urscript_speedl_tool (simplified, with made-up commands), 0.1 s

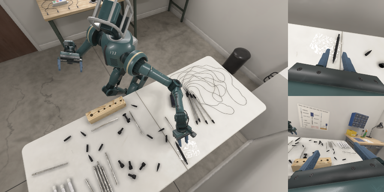R -438 688 569, 26 7 -96, -87 -41 -27, 110. L 292 912 165, 24 82 -52, -91 -1 -42, 39. Base. Camera 1770, 3 87 49, 100 -4 0

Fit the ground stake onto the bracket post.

right: speedl(in_tool([0.000, 0.000, 0.000, 0.00, 0.00, 0.00]), a=5)
right: rq_move(0)
left: speedl(in_tool([0.036, 0.003, 0.038, 0.00, 0.00, 0.00]), a=5)
left: rq_move(165)
set_base([0.000, 0.000, 0.00])
